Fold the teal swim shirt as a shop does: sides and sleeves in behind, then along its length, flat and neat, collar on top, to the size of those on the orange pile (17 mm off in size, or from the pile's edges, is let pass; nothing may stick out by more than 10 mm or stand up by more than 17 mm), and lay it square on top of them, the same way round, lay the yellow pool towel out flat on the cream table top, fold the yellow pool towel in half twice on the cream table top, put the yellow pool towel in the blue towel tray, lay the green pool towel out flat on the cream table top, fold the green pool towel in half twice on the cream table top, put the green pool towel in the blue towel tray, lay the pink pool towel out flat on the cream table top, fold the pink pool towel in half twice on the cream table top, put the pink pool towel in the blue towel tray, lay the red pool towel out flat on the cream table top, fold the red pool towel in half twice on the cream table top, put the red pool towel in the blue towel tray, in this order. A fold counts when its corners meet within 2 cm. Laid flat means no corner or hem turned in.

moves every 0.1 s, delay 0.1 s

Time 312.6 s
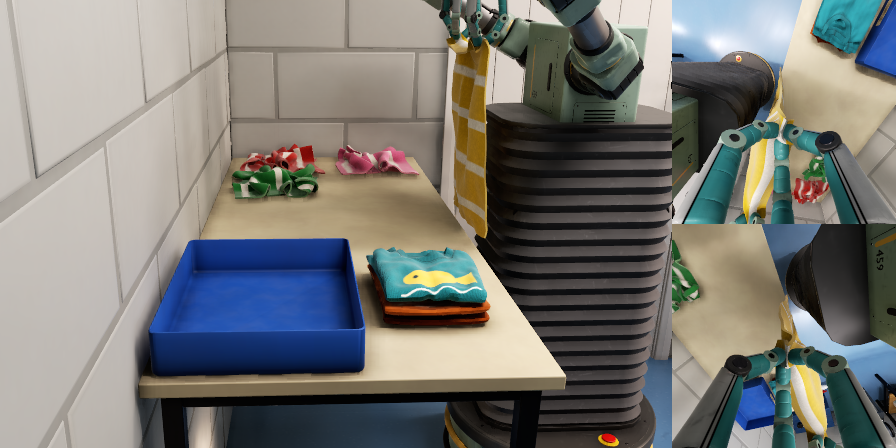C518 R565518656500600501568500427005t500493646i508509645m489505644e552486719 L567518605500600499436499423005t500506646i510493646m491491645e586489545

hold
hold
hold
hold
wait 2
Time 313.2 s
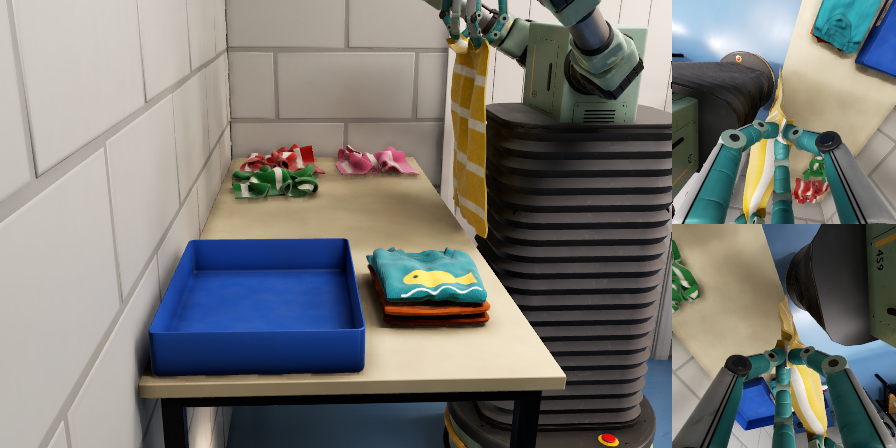C518 R565518656500600501568500427005t500493646i508509645m489505644e552486719 L567518605500600499436499423005t500506646i510493646m491491645e586489545

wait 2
R502503504 L502503504
R502507507 L503507506
R502512510 L503512510
R502515511 L503514511
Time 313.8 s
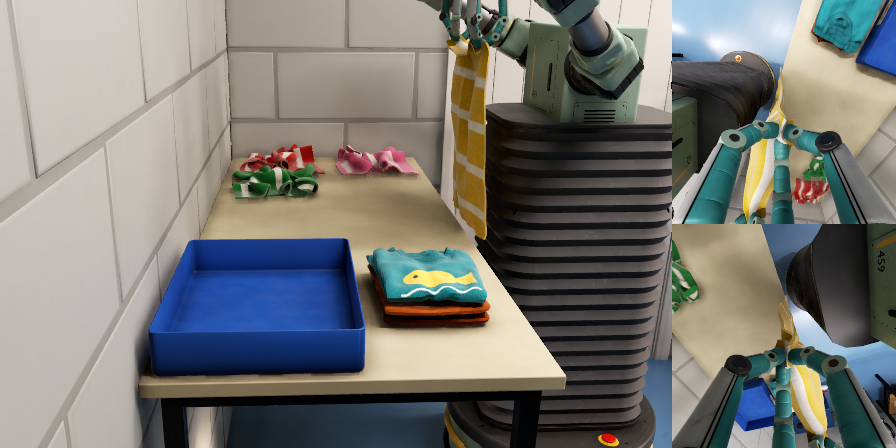C518 R566520657500600501568500427005t500493646i508509645m489505644e552486719 L568520605500600499436499423005t500506646i510493646m491491645e585490545

R502517512 L502517513
R502519513 L502519513501500500500
R502520513 L501521513
R501522512 L500522512
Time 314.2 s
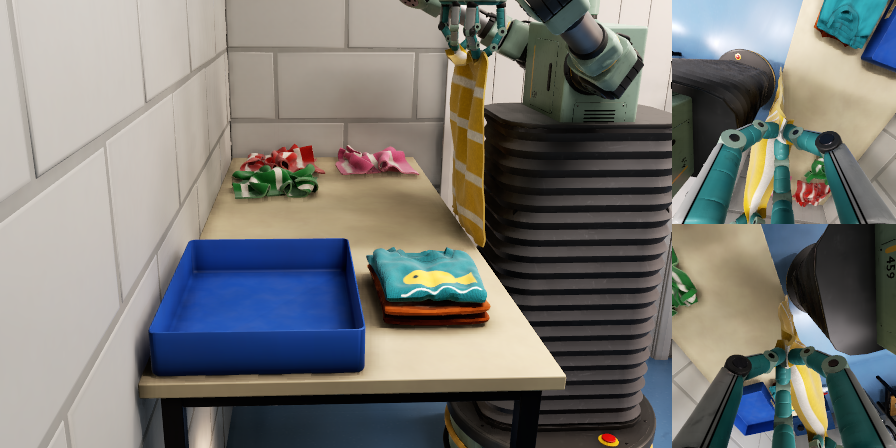C518 R566525660500600501568500427005t500493646i508509645m489505644e550491722 L568525609500600499436500423005t500506646i510493646m491491645e581493546

R498523511 L498523511
R495524510 L495524510
R491526510 L491525510
R486526509500499500500 L486526509
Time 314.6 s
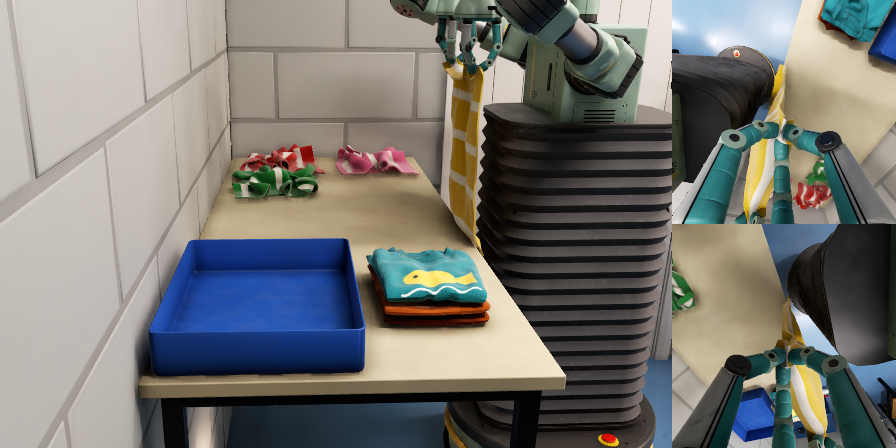C518 R565533663500600501568500427005t500493646i508509645m489505644e547497726 L567533612500600500436500423005t500506646i510493646m491491645e576498548

R481528509 L481527508
R477528508 L477528507
R473529507500499500500 L473528506
R470529506500498500500 L470529506
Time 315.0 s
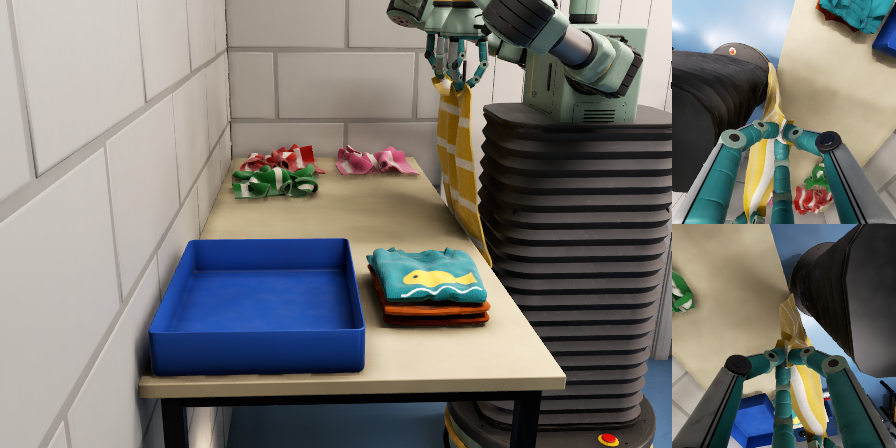C518 R558542666500600501569500427005t500493646i508509645m489505644e545504730 L560542614500600500436500423005t500506646i510493646m491491645e572504549

R468530505 L468530505
R468530505 L468530504
R469531504500499501500 L469531503
R470531503500499501500 L470531502
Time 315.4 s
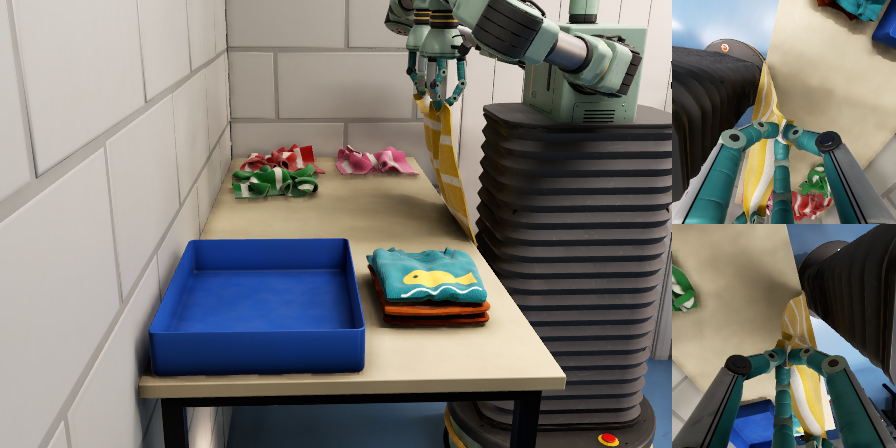C518 R548552667501600501570500429005t500493646i508509645m489505644e544510734 L550552616500600500436500423005t500506646i510493646m491491645e569510551

R470531503500499501500 L470531502
R470531502500499501500 L471531501
R470531502500499502500 L470531501500500502500
R470531501500499502500 L469531501
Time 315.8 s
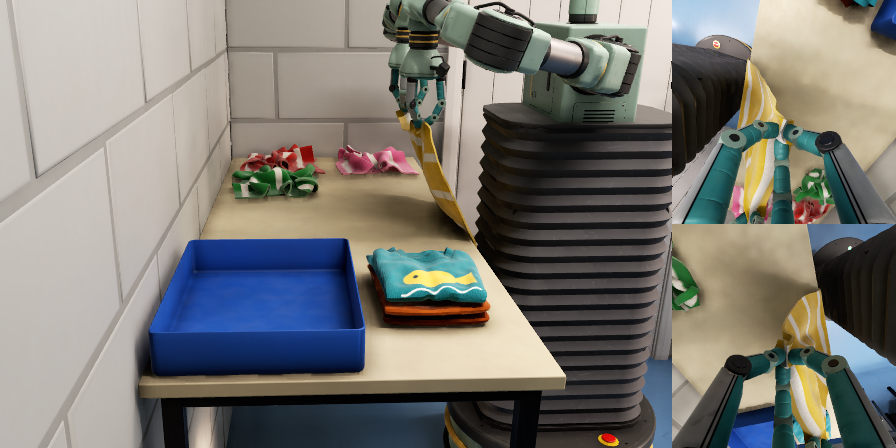C518 R538562668500600501571500429005t500493646i508509645m489505644e543516736 L540562616500600500436500424005t500506646i510493646m491491645e566516552

R469531501500499502500 L469531501499500503500
R469531501499499502500e497523499 L469531500
R469531501499499503500e497525498 L469531500499499503500
R469531500499499503500 L469531500500499503500
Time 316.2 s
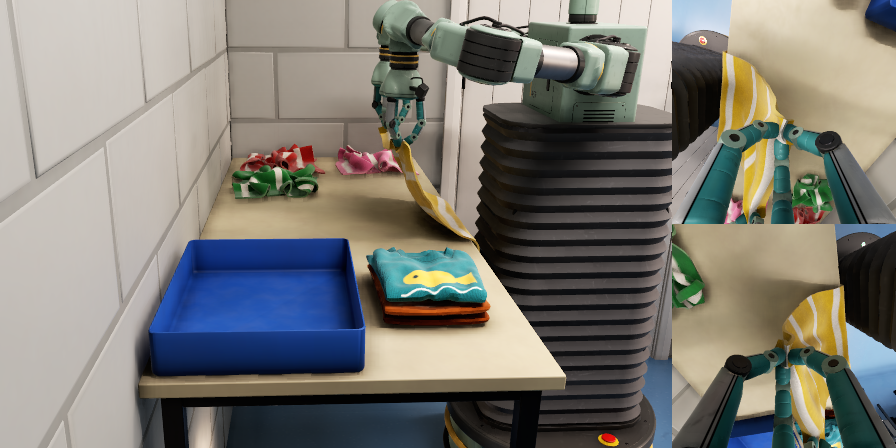C518 R528573668499600501572501430005t500493646i508509645m489505644e542522736 L530573616498600499436498423005t500506646i510493646m491491645e563521554

R469531500500499503500 L469530500500500503500
R469530500500499503500 L469530499500500503500
R469529500500499503500 L470529499500500503500
R470529500500499503500 L470529499500500503500
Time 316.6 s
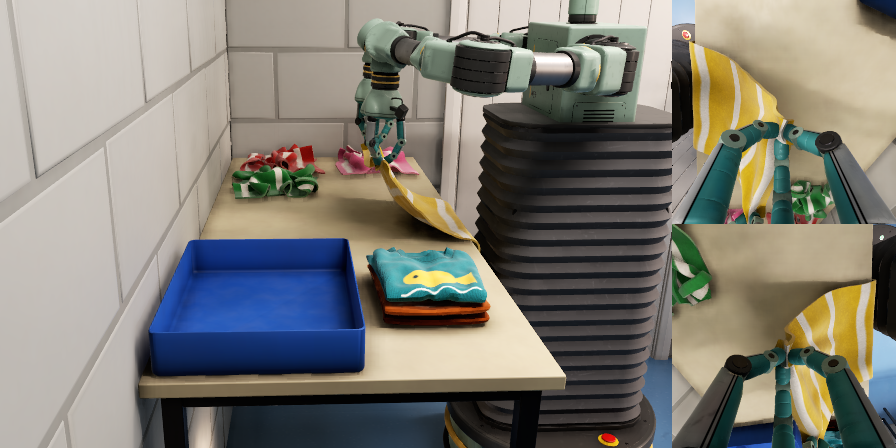C518 R517583668496600500572503431005t500493646i508509645m489505644e541529735 L519583616496600499436497423005t500506646i510493646m491491645e560527557

R471528500500499503500 L471528499500500503500
R472528500500499503500 L472528500500500503500
R472527500 L472527500499500503500
R473527500499499503500 L473527499499500503500
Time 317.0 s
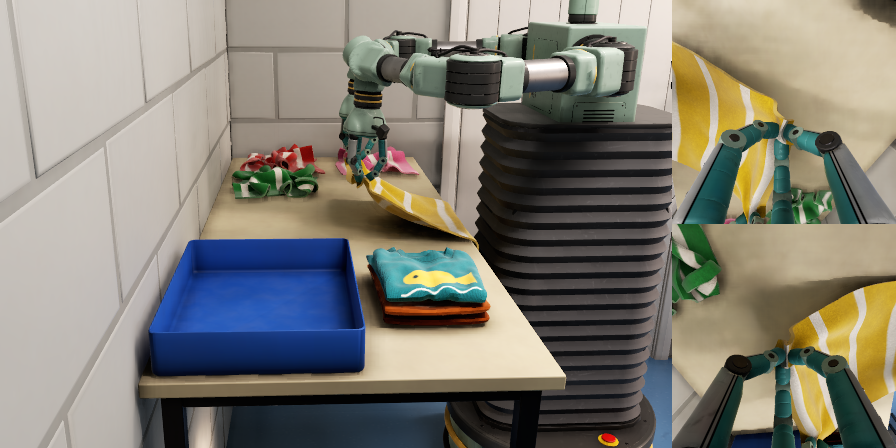C518 R508592668493600500573505432005t500493646i508509645m489505644e541534732 L510592616493600500436495423005t500506646i510493646m491491645e558533561

R474526500 L474526499499500503500
R475525500499500503500 L475525499
R476523500500500503500 L476523499500500503500
R477522500 L477522499
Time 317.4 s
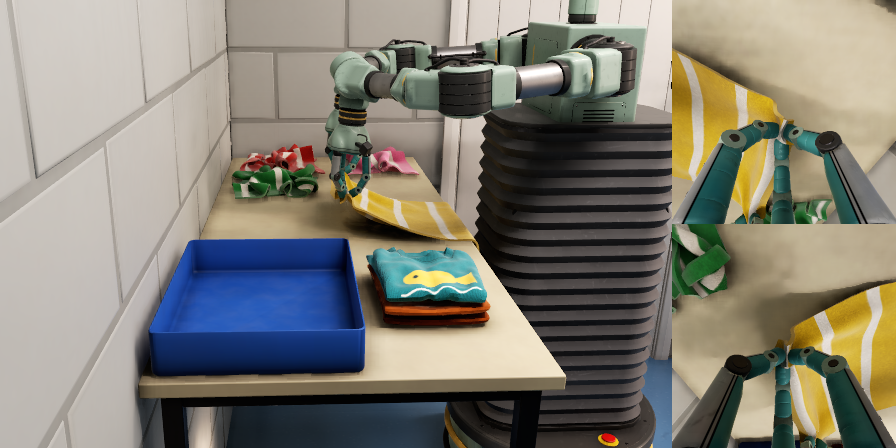C518 R499601667491600500573506432004t500493646i508509645m489505644e541539729 L501601616491600499436493424005t500506646i510493646m491491645e556538565

R479521500500500502500i466476465 L479520499500500503500
R480520500500499502500 L480519500
R481518500 L481518499500499503500
R483517500500499503500 L482517500
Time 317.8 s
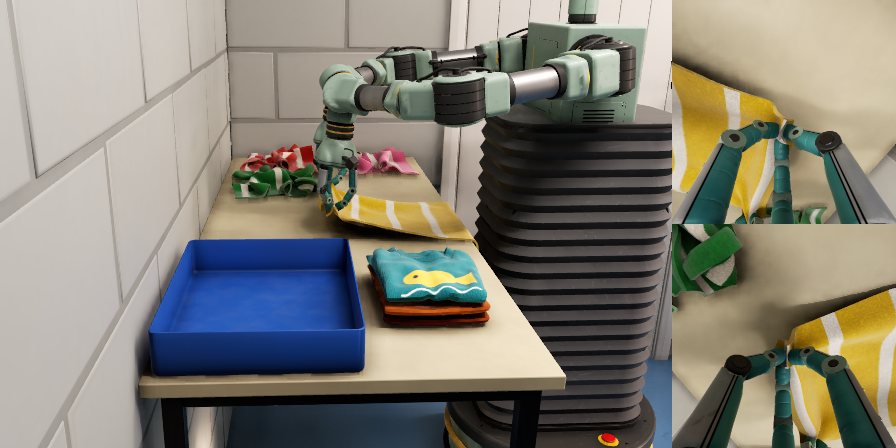C518 R491608667490599500574508433005t500493646i508509645m489505644e541544724 L494608615489599499436492424005t500506646i510493646m491491645e554542569

R484515500 L484515499
R486513500 L486513500500500502500
R488512500 L488512500
R490510500500500502500 L490510499
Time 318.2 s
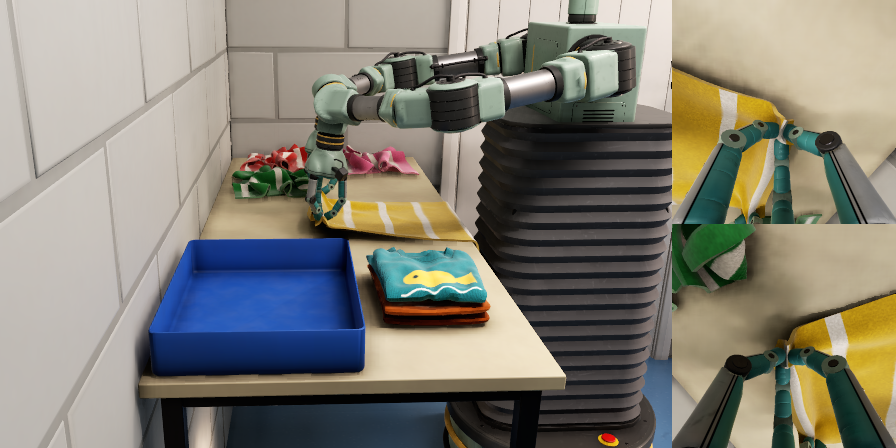C518 R486613667488599500574509433005t500493646i508509645m489505644e541547720 L488613615487599499437491423005t500506646i510493646m491491645e552546573

R494506500 L493506500
L497502500499500501500
hold
R501499501
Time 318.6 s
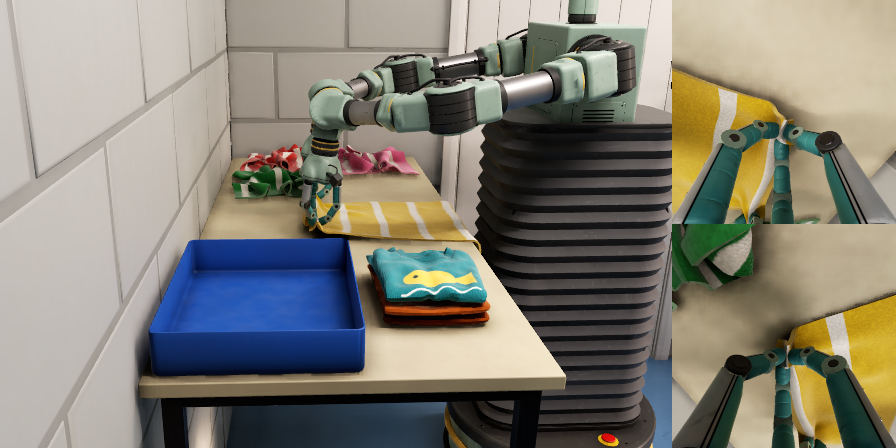C518 R483616667486599500574510433004t500493646i508509645m489505644e541548717 L485616615486599499436490423005t500506646i510493646m491491645e552547576

hold
hold
hold
hold
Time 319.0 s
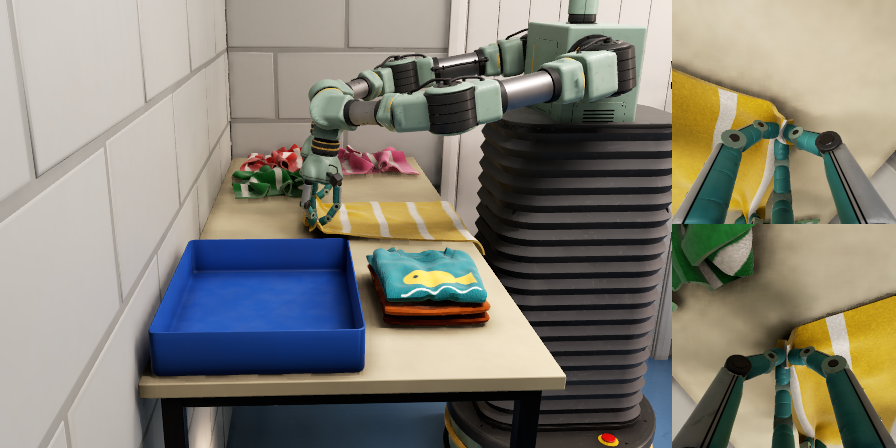C518 R483616667486599500574510433004t500493646i508509645m489505644e541549717 L486616615486599498436490424005t500506646i510493646m491491645e552547576

R502498502
L501498500
hold
hold
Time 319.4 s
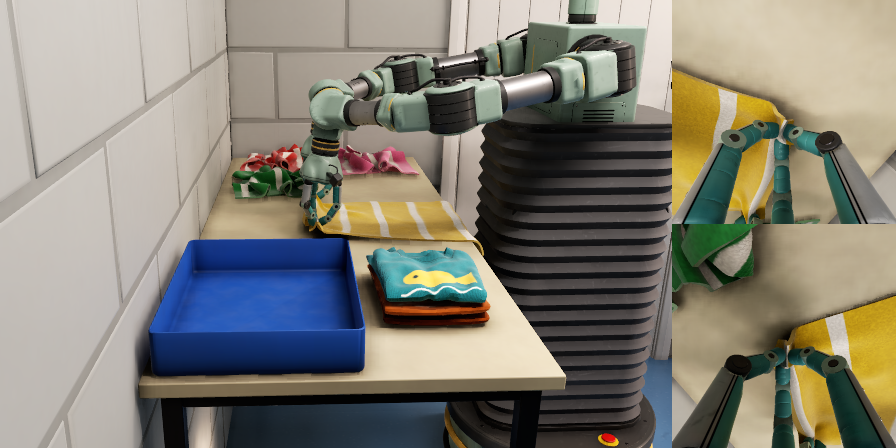C518 R484616667486599500574510433004t500493646i508509645m489505644e541549718 L485616615486599498436490423005t500506646i510493646m491491645e552547576

hold
hold
B501500500
B508501500
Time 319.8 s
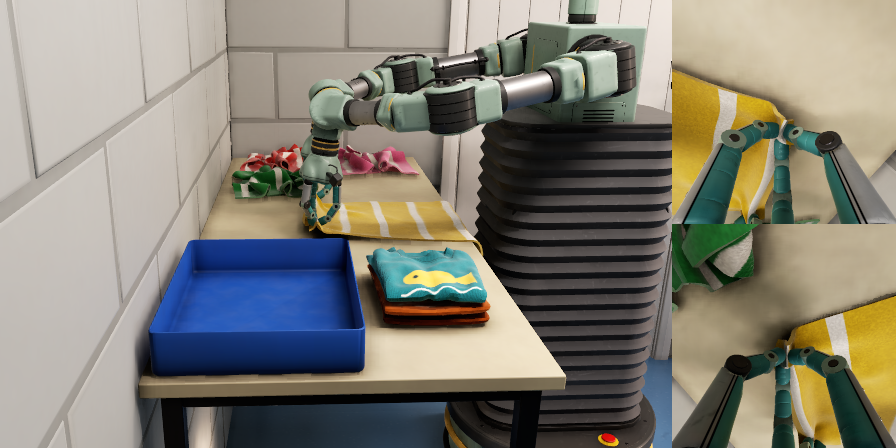C518 R484616667486599500574510433004t500493646i508509645m489505644e541548718 L485616615486599498436490423005t500506646i510493646m491491645e552547576

B519503500
B529505500
R497502500 B534506499
B532506499
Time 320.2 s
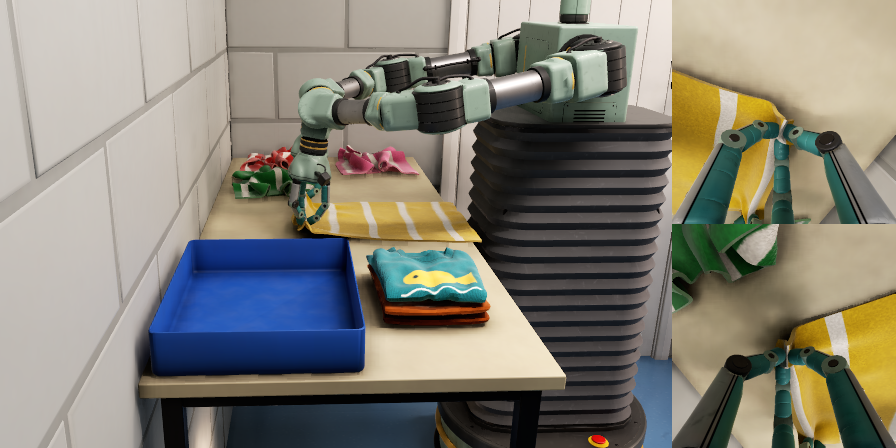C518 R475615666486599500574510433004t500493646i508509645m489505644e534549716 L477615613486599498437490423005t500506646i510493646m491491645e545548575

B524505500
B511502500
R507493502499500501500
hold
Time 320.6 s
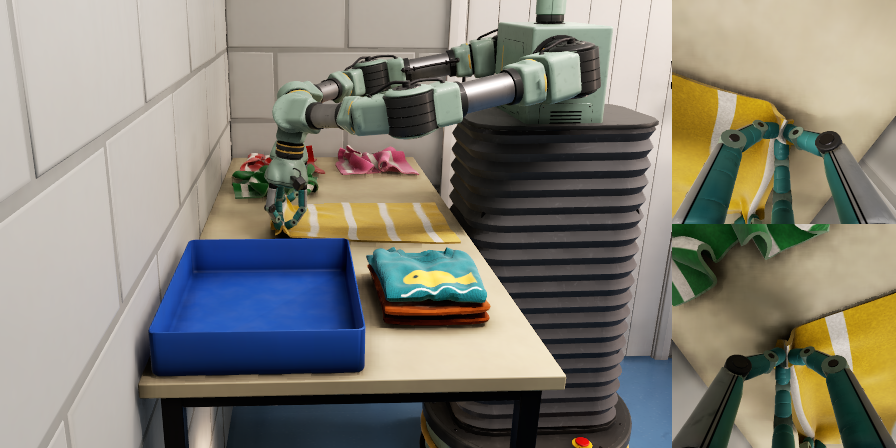C518 R466616663487599500574510433004t500493646i508509645m489505644e524548715 L467616611487599499436490424005t500506646i510493646m491491645e535547572

hold
hold
hold
hold
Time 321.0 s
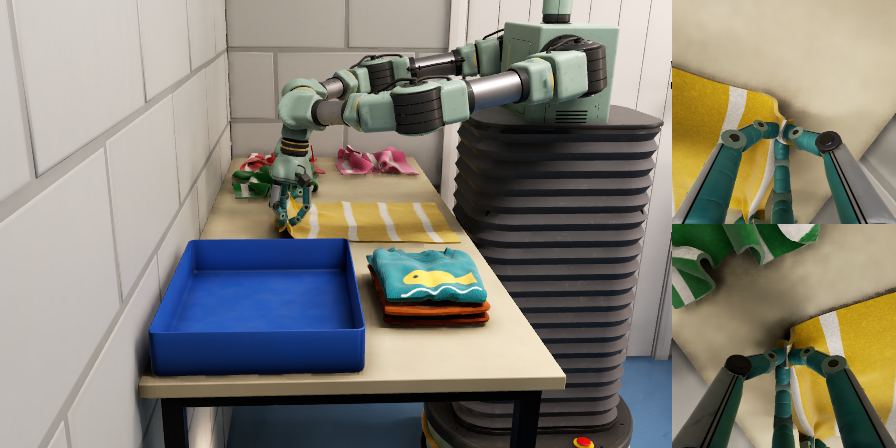C518 R467615664486599499573510433004t500493646i508509645m489505644e525548715 L469616611486599498436490424005t500506646i510493646m491491645e535547573

hold
hold
R503498501
hold
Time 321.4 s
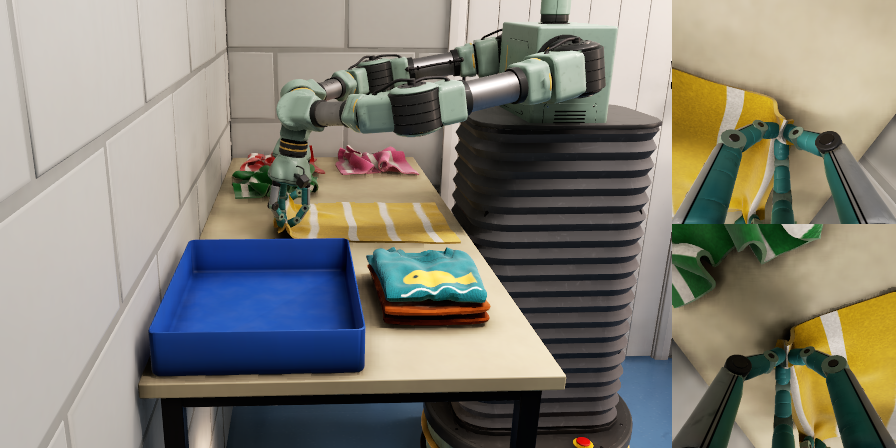C518 R467615664486599499573510433004t500493646i508509645m489505644e524548715 L469615611486599498436490424005t500506646i510493646m491491645e535547572

hold
hold
hold
R501500501 L501500500
R501502501500500499500 L501502500500500499500
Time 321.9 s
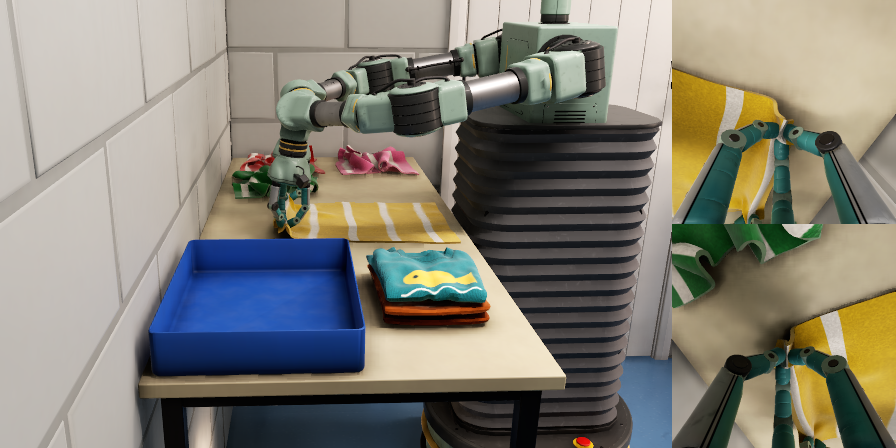C518 R467616664486599499573510433004t500493646i508509645m489505644e524549715 L469616611486599498436490424005t500506646i510493646m491491645e535547573

R500505501500500498500 L500505500
R500507500 L500507500501500498500
R500507501500500498500 L500507501501500498500
R500506501500500498500 L500506501501500498500
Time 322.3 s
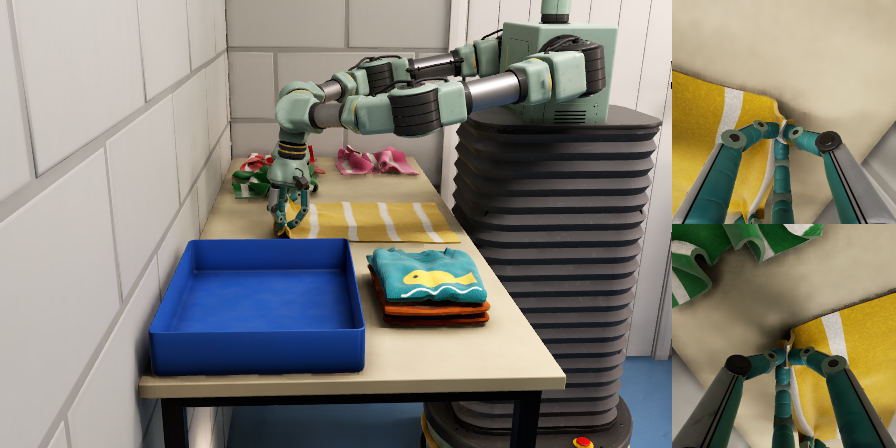C518 R466617664488599499574509433004t500493646i508509645m489505644e524549713 L468617611487599499436491424005t500506646i510493646m491491645e535548574

R500503501 L500503501
hold
hold
L501499500
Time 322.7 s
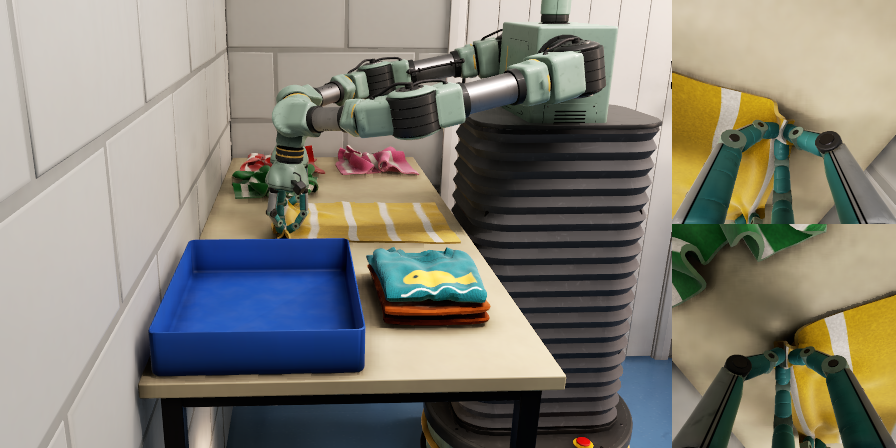C518 R466619664490599499574507433004t500493646i508509645m489505644e525550711 L468619611489599499436493424005t500506646i510493646m491491645e534549575

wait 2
Rt500531476i466476466m534482470 Lt500469476i464522465
Rt500520485i476482478m525487481 Lt500481485i473517478m525518479
Rt500496496i499495495m504500496 Lt500505496i496504494m503505495
Rt500478500i516505501m487509502 Lt500522500i514493500m485495501
Rt500476501i520508502m484512503 Lt500524501i517490502m482492502
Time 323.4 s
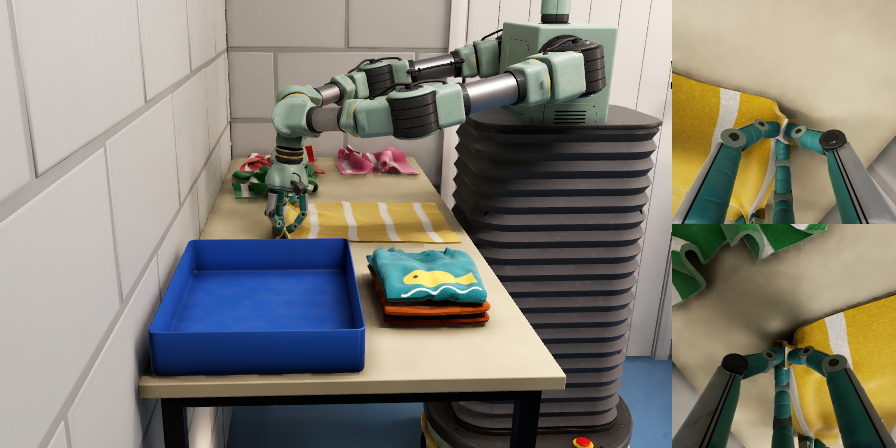C518 R466619664490599499574507433007t500490645i509507644m487504643e525550711 L468619611489599500436493424008t500510645i511494645m490493644e534549575

Rt500477502i521510503m483513504 Lt500523502i519488503m480489503
Rt500491501i510505502m491506502 Lt500509501i509494502m490495502
Rt500499500i502501500m498501500 Lt500501500i502499500m498498500
Rt500503500 Lt500497500
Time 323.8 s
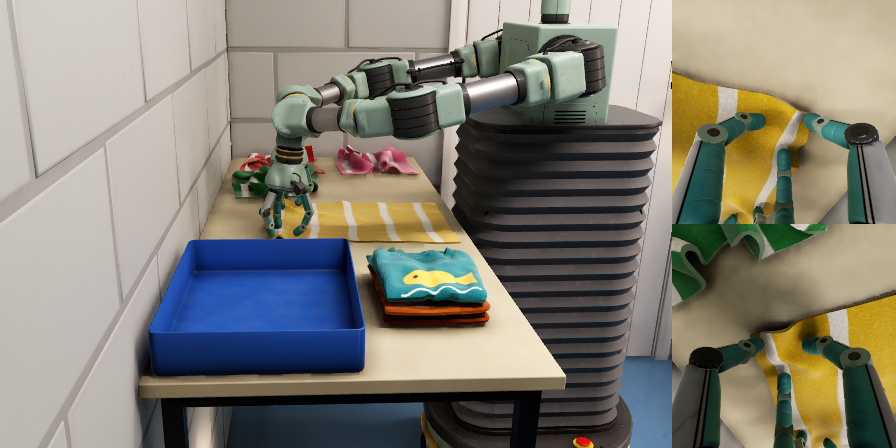C518 R466619664490599499574507433049t500467647i528516647m472517647e525550711 L468619611489599499436493424049t500533647i528484647m472484647e534549575

L502497500m502501500
R502497500
L502496501
R502496500
L501497501
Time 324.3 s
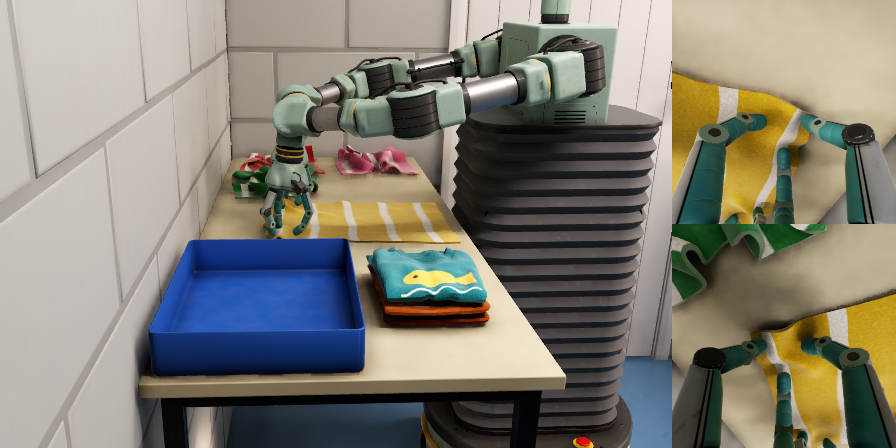C518 R466619664490599499574507433046t500469647i527515646m473516646e525550711 L468619611489599499436493424046t500531647i527485647m474485647e534549575

R502497501 L501497501
hold
hold
hold
R501493501 L502493500
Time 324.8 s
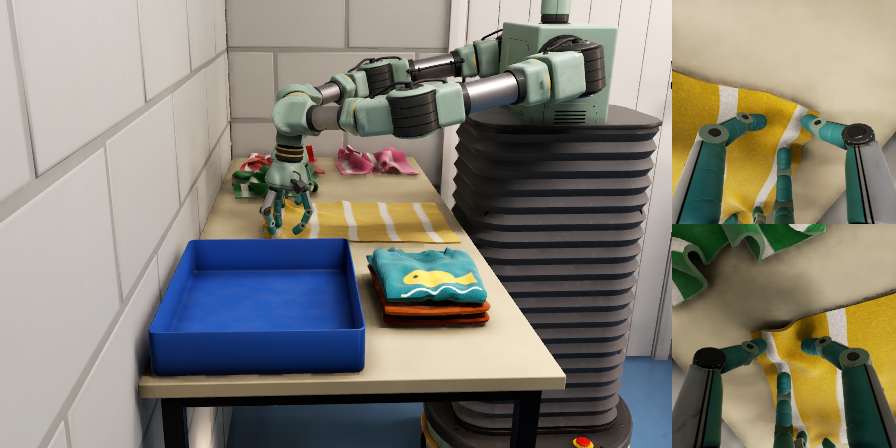C518 R466619664490599499574507433046t500469647i527515646m473516646e525550711 L468618611489599499436493424046t500531647i527485647m474485647e534549575

R501486501 L502487500
R501478501 L502479500
R502473501 L502473500
R502468500 L502468500
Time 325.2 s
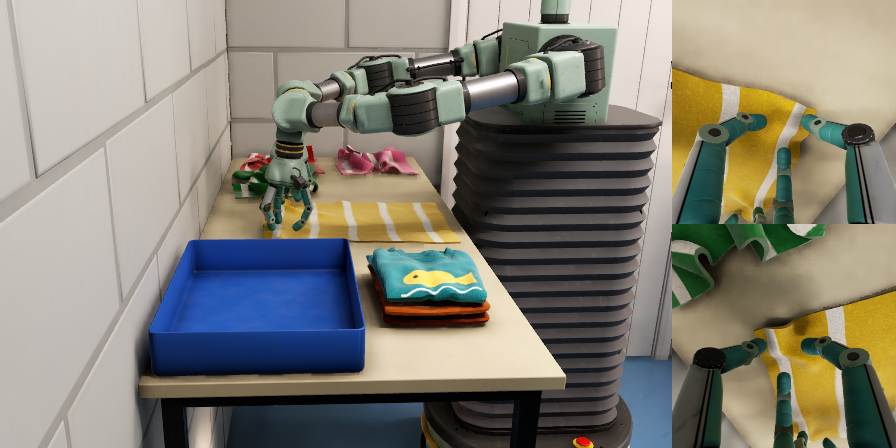C518 R466616664490599499574507433046t500469647i527515646m473516646e524548712 L468616611489599499436493424046t500531647i527485647m474485647e534547574

R503465500 L502464500
R504463500 L504462501500500499500
R505461501500500499500 L505460501
R507461501 L507460502
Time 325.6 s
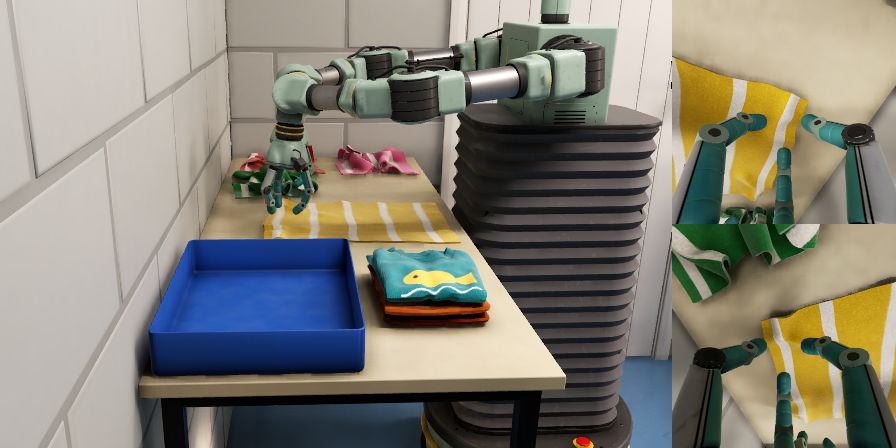C518 R466605664489599499574507433046t500469647i527515646m473515646e523542714 L468606611489599499436493424045t500531647i527485647m474485647e534541573

R509461501500500498500 L509462502500500498500
R510464500 L510464503
R510467500500500498500 L510467503500500498500
R510472501500500498500 L509472503500500498500
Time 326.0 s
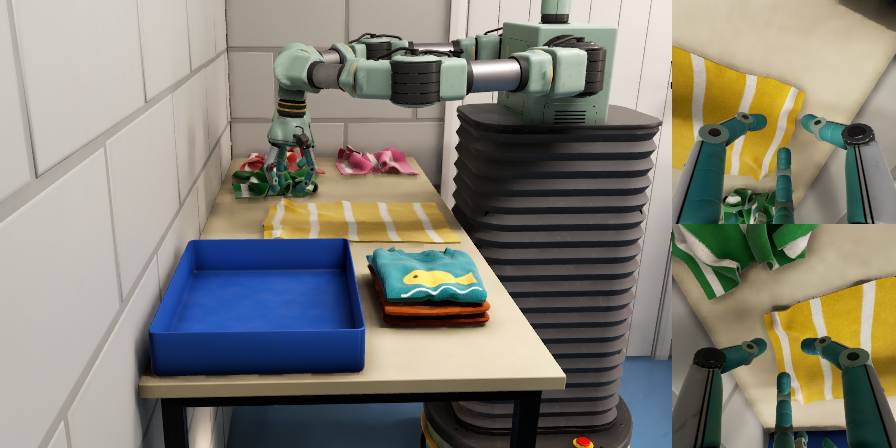C518 R468594664491600499574506433046t500469647i527515646m473515646e523534715 L470594612491600500436494423045t500531647i527485647m474485647e534533571

R509477501500500498500 L508477502
R506485501 L506485502
hold
hold
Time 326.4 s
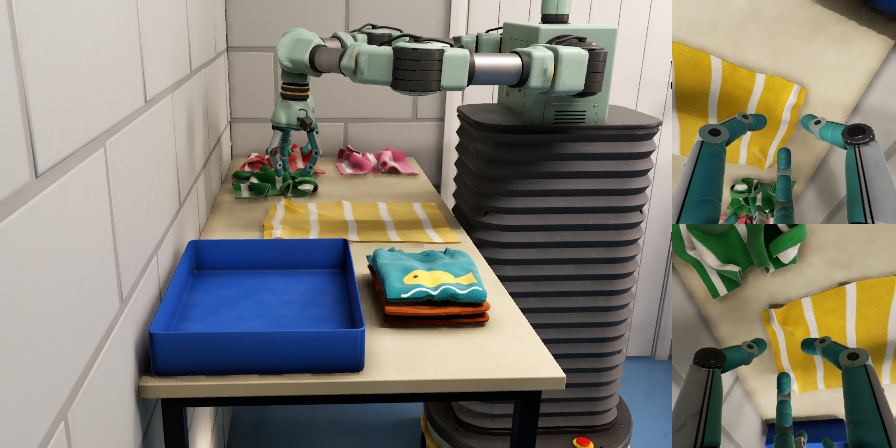C518 R471586664493600499574505433046t500469647i527515646m473515646e523529716 L472586612492600500436495423045t500531647i527485647m474485647e534528571

hold
hold
R498501502499499501500 L498501499500500501500
R493504503499499503500 L493504497501500502500
R488509505498499504500 L487508495501500504500
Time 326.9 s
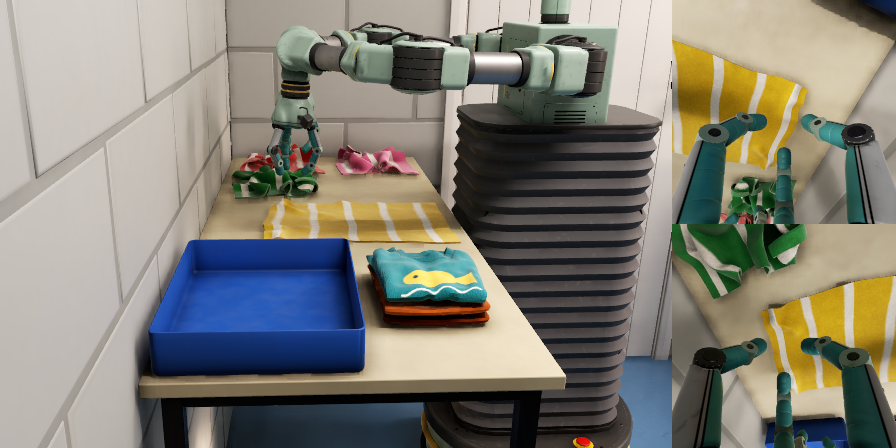C518 R471586664493600499574505433046t500469647i527515646m473515646e523529716 L472586612492600500436495423045t500531647i527485647m474485647e534528571

R484512505498499505500 L483512494501500505500
R481516506497499506500 L481515493501500506500
R480518506497499506500 L480518492502500507500
R480521507497499507500 L479520492502500507500
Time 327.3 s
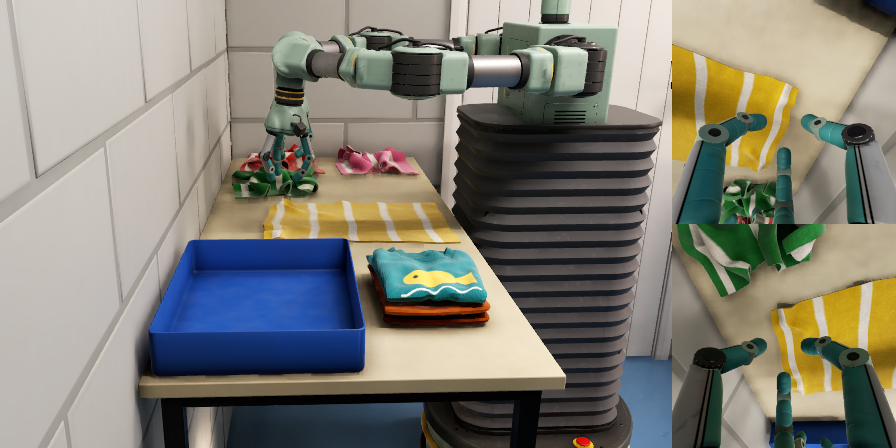C518 R465589665488599497575507434046t500469647i527515646m473515646e523532717 L467589611488599501436493423045t500531647i527485647m474485647e534531571

R480523506497498507500 L480523492502500507500
R482525505497498507500 L481525493502500507500
R483526505497499507500 L483527494501500507500
R486527503498499506500 L485527496501500507500
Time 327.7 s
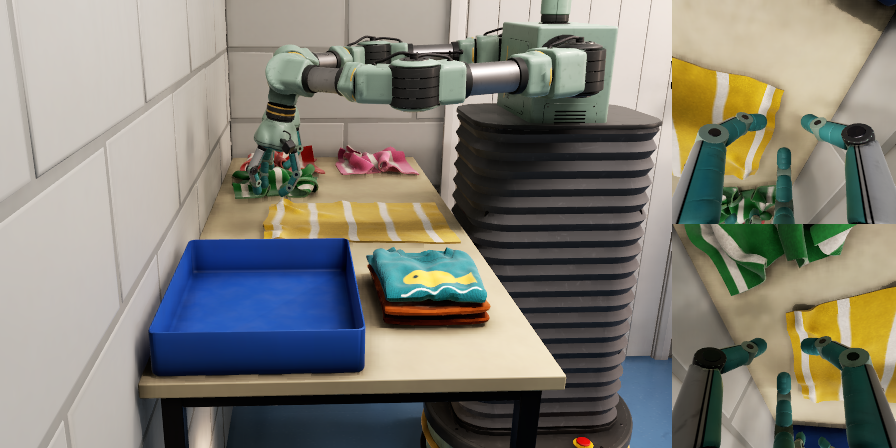C518 R458597667481598493575510435046t500469647i527515646m473515646e523538717 L460597608481598503437490423045t500531647i527485647m474485647e534537572

R489528502498500506500 L488527497501500507500
R492528500498500505500 L491528498501500506500
R494528500498500505500 L493528499501500505500
R495526500 L495526500501500504500
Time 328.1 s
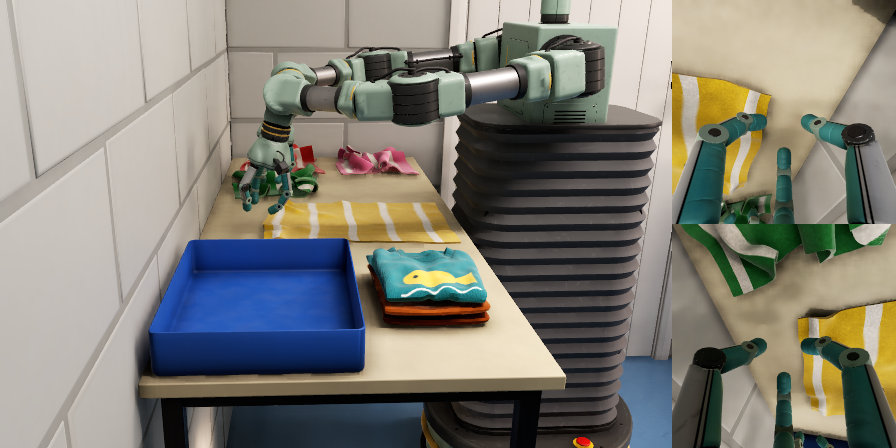C518 R454606667476597491575513435046t500469647i527515646m473515646e524544717 L455606607474597504437487423045t500531647i527485647m474485647e534544573

R497524500499500503500 L497525500501500504500
R498520501499500503500 L498521501
R500517501 L500518500
R501511501
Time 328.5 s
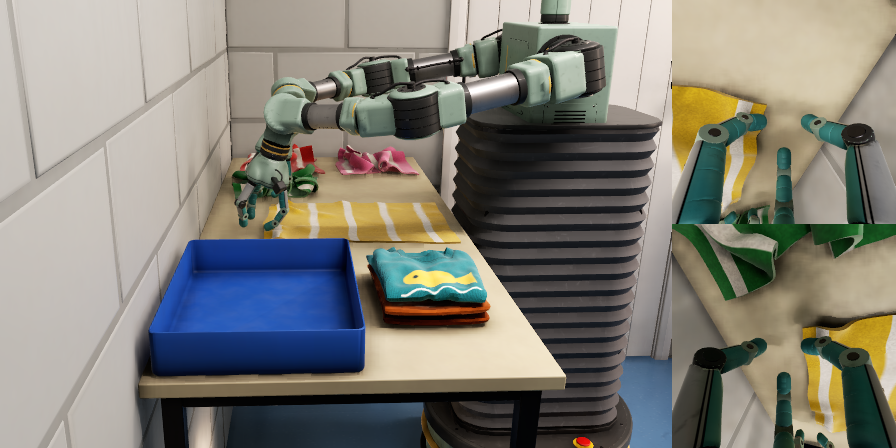C518 R452614667472596490574515435046t500469647i527515646m473515646e525550716 L453614607471595505438485423045t500531647i527485647m474485647e535550574

L502505500500500501500
hold
hold
hold
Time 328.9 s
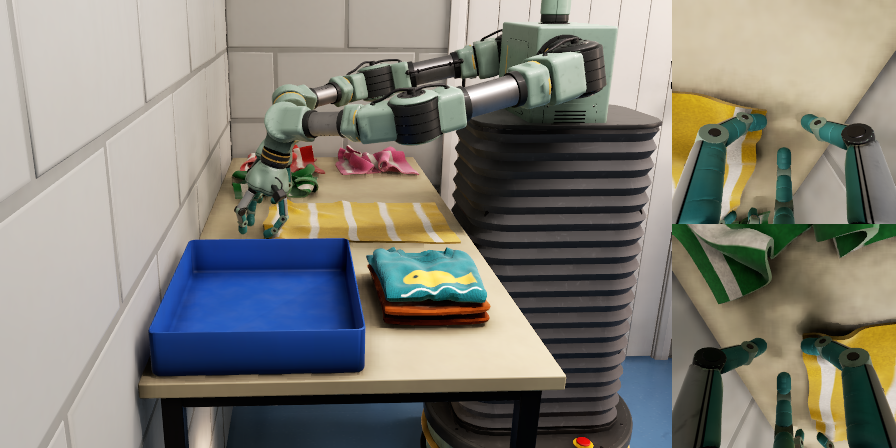C518 R452617667471595490574515435046t500469647i527515646m473515646e525552716 L453617607470595506438485423045t500531647i527485647m474485647e535552574

hold
L501499501
R501499500
L501500501
R501500500 L501500501
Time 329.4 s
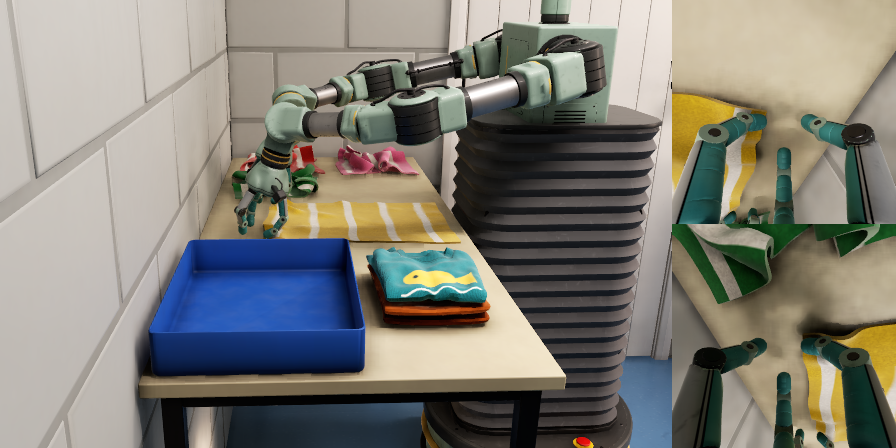C518 R451618667471595490574515435046t500469647i527515646m473515646e525552716 L453618607470595506438485423045t500531647i527485647m474485647e535552574

L501501500
R502500500
hold
R502499501 L501499501
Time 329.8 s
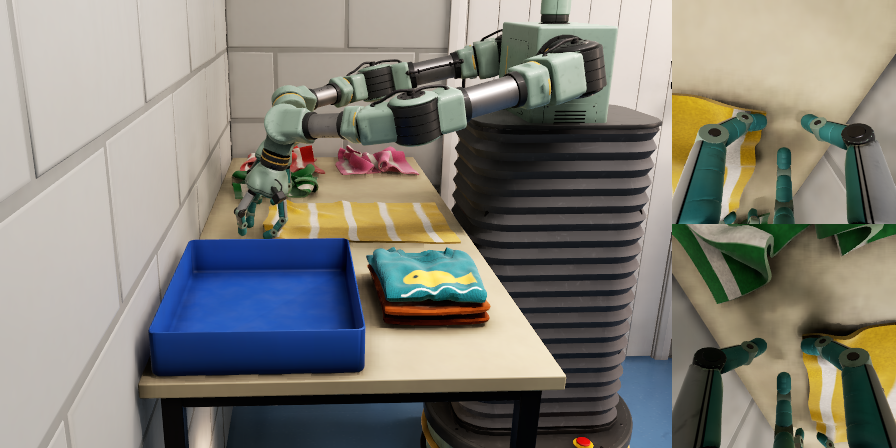C518 R451618667471595489574515435046t500469647i527515646m473515646e525552715 L453618607470595506438485423045t500531647i527485647m474485647e535552575

hold
hold
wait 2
R501499500 L502499500
R501500500 L502500500
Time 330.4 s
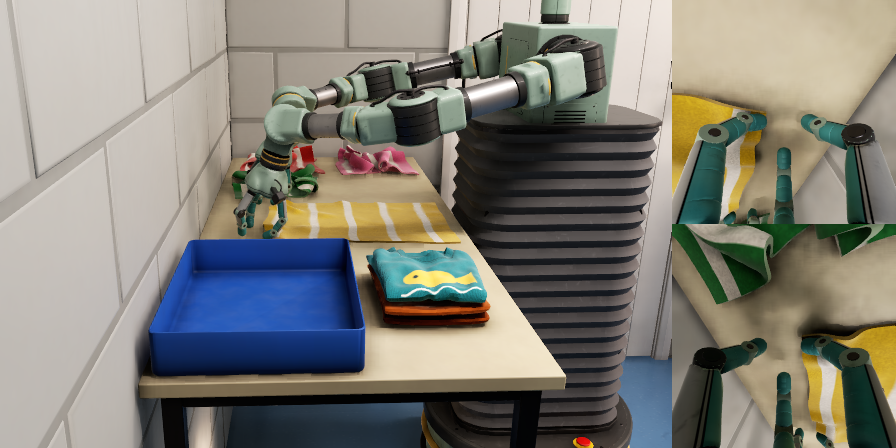C518 R451618667471595489574515435046t500469647i527515646m473515646e525552715 L452619607470595506438485423045t500531647i527485647m474485647e535552575

R501502500 L502502500
R502503500 L501503500499500500500
R502503501500500501500 L501503501
R501503501 L501503501
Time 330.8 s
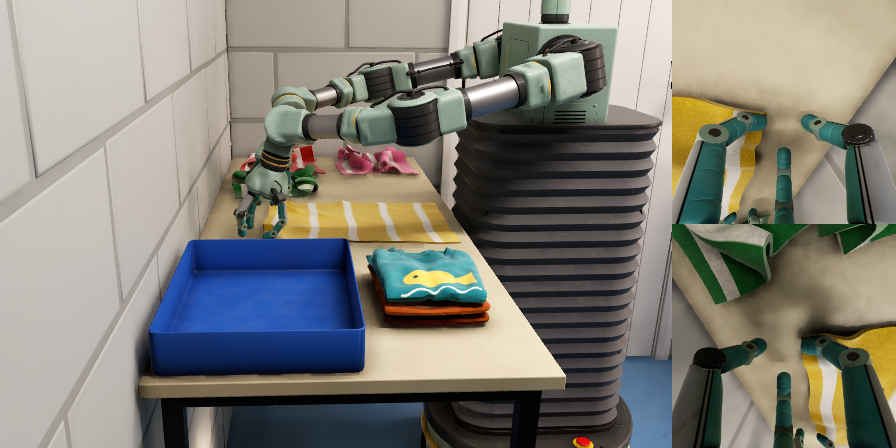C518 R451619667471595490574515435046t500469647i526515646m473515646e525553714 L452619607470595506438485423045t500531647i526485646m474485647e535553575

Ri500501501 L501503500
R500500502i501501501 L500502498i501499501
R499500502 L500501497
R498500503 L500500495
